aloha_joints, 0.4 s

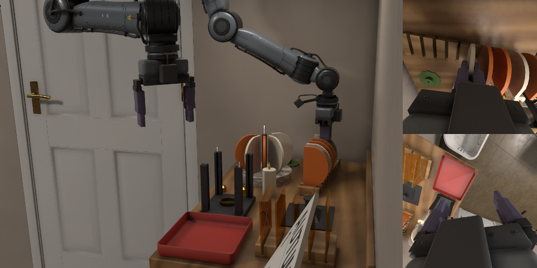R joints -39 -8 13 131 50 -92 -13, 160 -350 1120, 0 0 -100, -78 -62 0, 94. L joints 10 0 1 58 -1 -68 -8, 450 250 924, -1 0 -100, -14 -99 0, 12. Torso joints 785. Base. Camera 542 -1247 1310, -31 92 -23, 95 31 -3
[0.173, 0.004, 0.009, 1.004, -0.010, -1.183, -0.144, 0.12, -0.682, -0.136, 0.220, 2.293, 0.865, -1.613, -0.220, 1.00, 0.785, 0.000, 0.000, 0.000]

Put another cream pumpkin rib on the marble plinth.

[0.060, 0.000, 0.012, 1.453, -0.016, -1.514, -0.139, 0.00, -0.682, -0.136, 0.220, 2.293, 0.864, -1.613, -0.220, 1.00, 0.786, 0.000, 0.000, 0.000]
